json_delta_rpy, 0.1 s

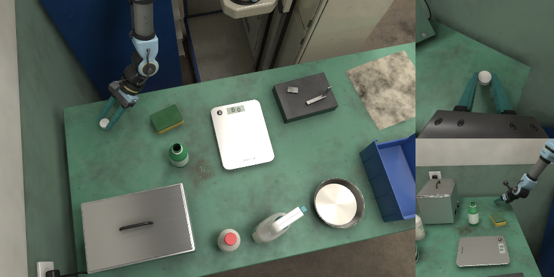R 527 -675 38, 42 -70 -58, -86 -51 0, 30. Camera 1008 -440 1128, -31 7 -95, 21 98 0

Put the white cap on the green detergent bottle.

{"arm": {"position": {"x": 4.0, "y": 4.4, "z": 22.3}, "grip": 0.01}}
